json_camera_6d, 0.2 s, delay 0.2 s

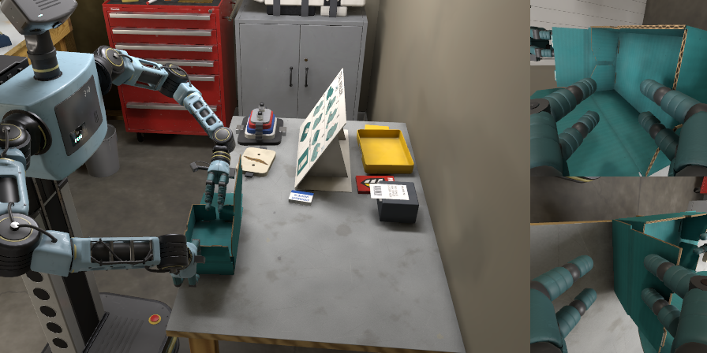R -191 224 1287, 3 29 96, 3 -96 29, 45, tips 18 -31 131, 19 31 131, -19 31 131, -19 -31 131. L -152 79 1506, -10 88 -47, -7 46 88, 39, tips 18 27 131, 19 -28 131, -19 -27 131, -19 28 131. Base. Camera 1826, -1 -82 -58
{"right": {"position": [-0.191, 0.224, 1.287], "rotation": [-0.999, -0.023, 0.041, 0.034, -0.957, 0.288], "gripper": 0.045, "thumb": [0.018, -0.031, 0.131], "index": [0.019, 0.031, 0.131], "middle": [-0.019, 0.031, 0.131], "ring": [-0.019, -0.031, 0.131]}, "left": {"position": [-0.152, 0.079, 1.506], "rotation": [-0.993, -0.119, -0.011, -0.065, 0.464, 0.883], "gripper": 0.039, "thumb": [0.018, 0.027, 0.131], "index": [0.019, -0.028, 0.131], "middle": [-0.019, -0.027, 0.131], "ring": [-0.019, 0.028, 0.131]}, "base": [0.000, 0.000, 0.000]}

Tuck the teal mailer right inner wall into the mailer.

{"right": {"position": [-0.188, 0.198, 1.336], "rotation": [-0.999, -0.019, 0.041, 0.031, -0.952, 0.305], "gripper": 0.046, "thumb": [0.018, -0.031, 0.130], "index": [0.019, 0.031, 0.131], "middle": [-0.019, 0.031, 0.131], "ring": [-0.019, -0.030, 0.131]}, "left": {"position": [-0.154, 0.084, 1.508], "rotation": [-0.993, -0.120, -0.011, -0.067, 0.474, 0.878], "gripper": 0.051, "thumb": [0.019, 0.038, 0.132], "index": [0.019, -0.028, 0.131], "middle": [-0.019, -0.028, 0.131], "ring": [-0.019, 0.031, 0.131]}, "base": [0.000, 0.000, 0.000]}
